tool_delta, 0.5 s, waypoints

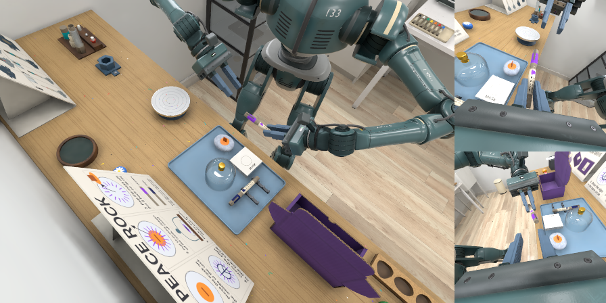R 73 576 559, 67 50 -54, -63 0 -78, 32. L 189 633 455, -72 51 47, 53 -3 85, 12. Base. Camera 743, 9 86 51, 100 -10 0

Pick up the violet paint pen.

R500500501500500500500 L528515533488531509488 B500500500
